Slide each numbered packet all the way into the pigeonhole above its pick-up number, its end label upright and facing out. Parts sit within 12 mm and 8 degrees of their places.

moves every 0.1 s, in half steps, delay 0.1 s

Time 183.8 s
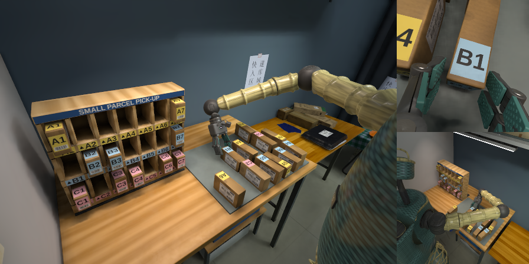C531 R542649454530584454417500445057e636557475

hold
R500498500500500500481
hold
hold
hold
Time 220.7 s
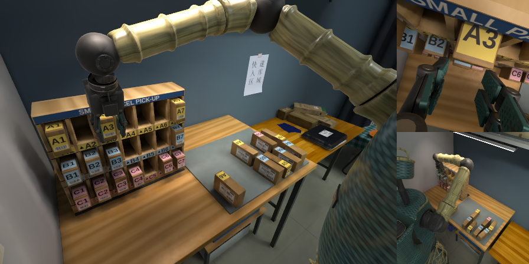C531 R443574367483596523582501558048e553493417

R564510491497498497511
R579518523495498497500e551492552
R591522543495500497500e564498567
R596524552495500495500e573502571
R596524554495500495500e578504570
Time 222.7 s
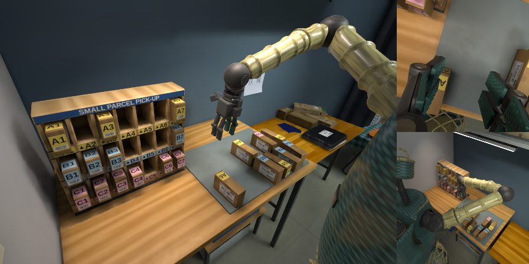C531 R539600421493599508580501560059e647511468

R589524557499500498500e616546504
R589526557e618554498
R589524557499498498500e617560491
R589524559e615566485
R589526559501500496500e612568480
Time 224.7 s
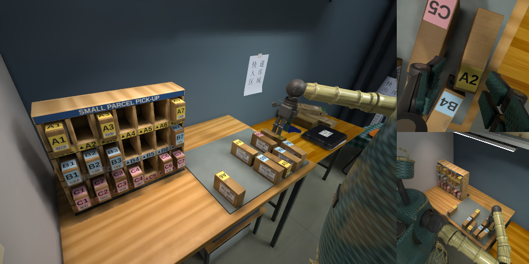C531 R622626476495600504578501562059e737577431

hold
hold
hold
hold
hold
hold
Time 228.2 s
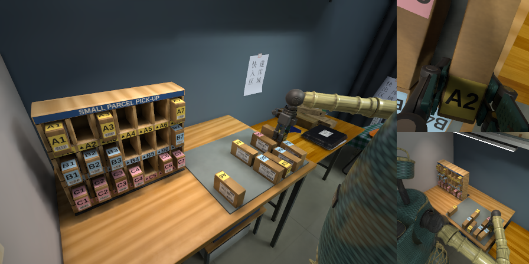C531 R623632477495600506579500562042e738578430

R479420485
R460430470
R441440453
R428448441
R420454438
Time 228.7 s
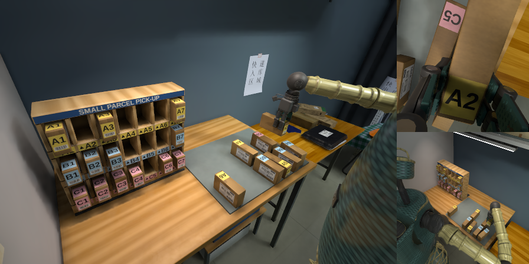C531 R613613469496600506579499562042e730569440

R419458435
R419462435500500502500
R417466435500502502500
R416468432
R416472432
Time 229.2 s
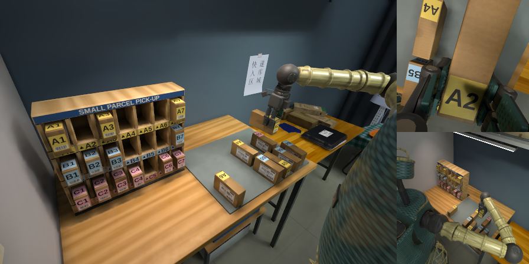C531 R589602450496600506579499561042e711548456

R414474432
R414478432
R414480432
R414482432
R412484431498502501500e378428520
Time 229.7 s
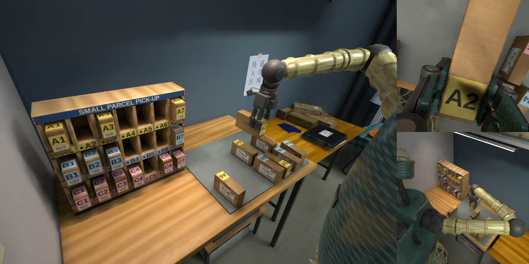C531 R569597434496600506579499561042e682523466

R411486433e375438513
R411488433e373442506
R411488433e373446498
R409488433e372452492
R411488435500502500500e376458486
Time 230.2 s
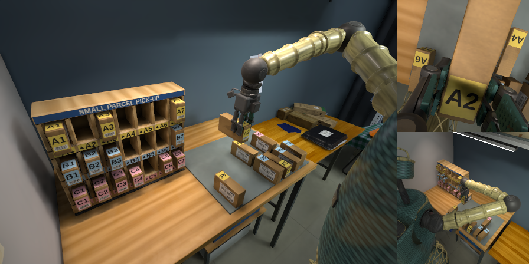C531 R545593415497600506580499560042e647507467

R409488433e375462482
R409488435e380464475
R409486435e386470470
R411486435e393476468
R411484435500502502500e394478464
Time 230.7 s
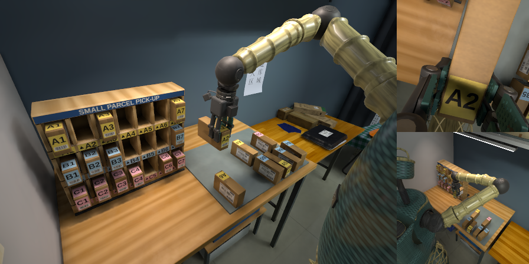C531 R521590398497600506580499560042e615498459

R410484437e399480459
R409484435e402484456
R409482435e405488452
R410480437500502502500e409488449
R410482437e412492448
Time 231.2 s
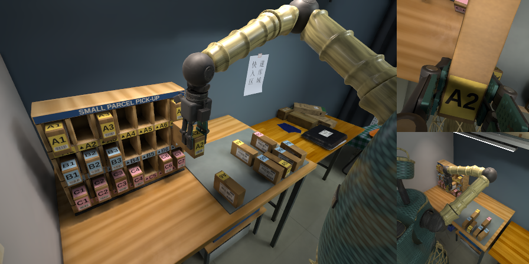C531 R495585379498600506581499558042e587494446

R410482437e415494444
R410480439e418496441
R410480439501502502500e422498440
R410478439e423502436
R410478439e426504433
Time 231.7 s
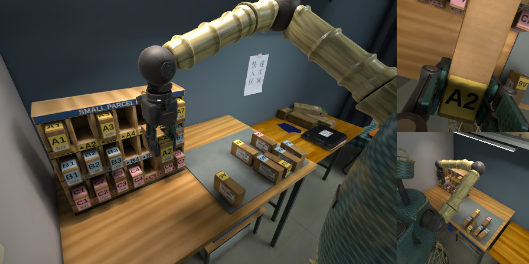C531 R471580362497600506582499557042e565493430

R410478439e430506432
R409478441e431506428
R411478443e435510429
R416478447e441512430
R432480457e455508440
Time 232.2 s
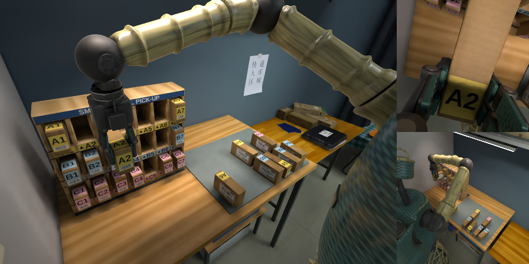C531 R449575347498600506582499558042e546496410

R452486470501502504500e469506458
R477492486
hold
hold
R500498502
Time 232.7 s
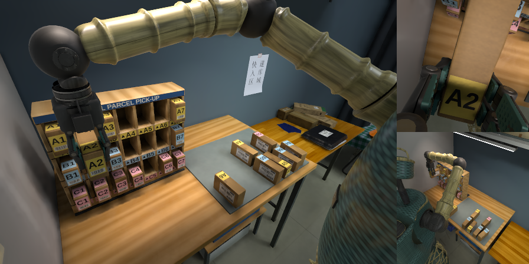C531 R441573342496600506582500557042e542497405

R498498501
R488500514
R480500530
R474500541500500498500
R468498546e493518504
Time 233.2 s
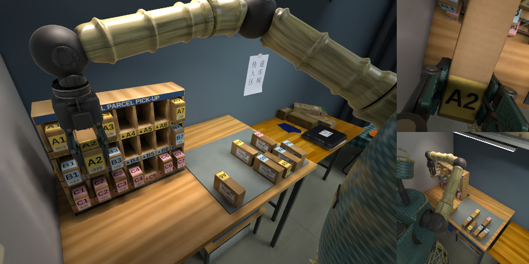C531 R437573347497600506582499557042e541498405

R466498545e492522506
R468500548e495518505
R467500550e493516502
R465498549e494516501
R466500547e492516498
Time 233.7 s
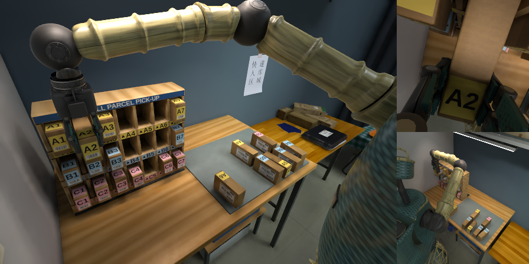C531 R429572359497600506582499557042e539504406

R469504544e490518498
R472506539
R478504532
R487502519
hold
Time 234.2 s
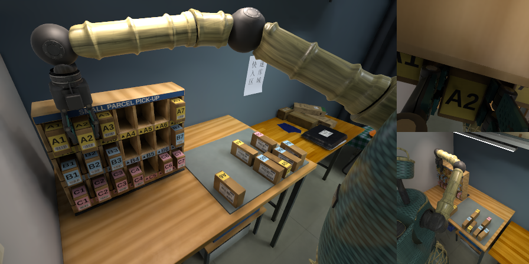C531 R421573370497600506582499557042e537507405

hold
hold
R500502500500500500510
R500502500500500500505
R500500498
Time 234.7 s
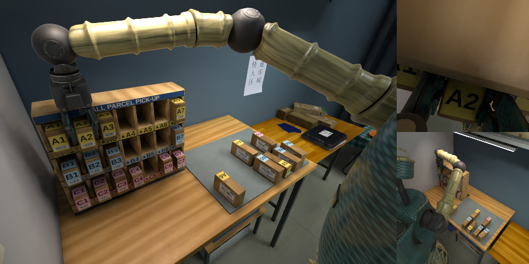C531 R421574370496600506582499557052e537507405

R500498498
R506498491501500502500
R516500477507500506500
R527498463512500509500e516466500
R534496453516500512500e517460496
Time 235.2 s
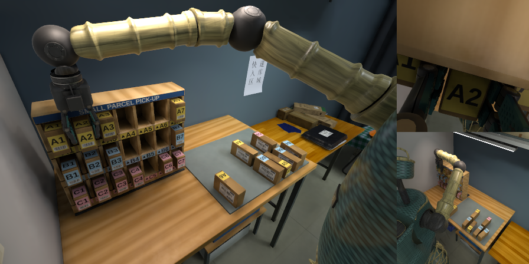C531 R424574366492599511582500557047e539503405

R534498453516500510500e514462491
R529500458514500510500
R519500472509500506500
R509500488
hold
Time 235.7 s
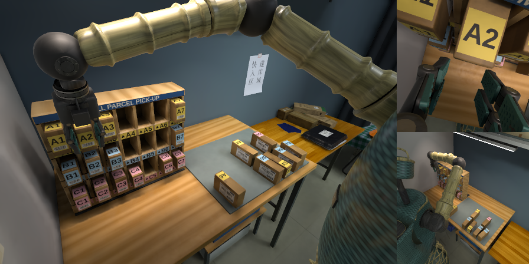C531 R430574357485597521582500557047e542495403

hold
R498500500500500500473
R500498498
hold
hold
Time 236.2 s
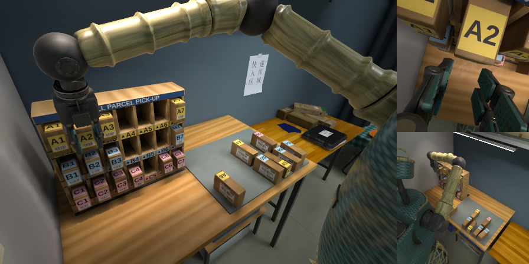C531 R430574357485597521582500557021e542495403

R500500500
hold
R498500501
R494500509
R490500514
R488500516
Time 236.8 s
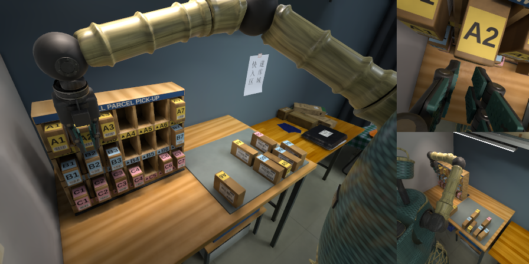C531 R430574358485597521582500557020e542496403

R491500512
hold
hold
hold
hold
hold
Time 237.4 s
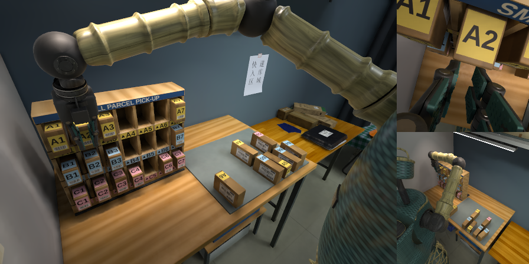C531 R428574360485597521582500557020e541496403

hold
R502500500
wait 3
R498500501
R497500503
R497500505
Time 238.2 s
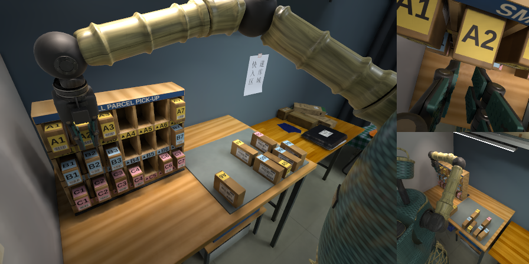C531 R428574360485597521582500557020e541496403

R496498507
R494498507
R500500500
hold
hold
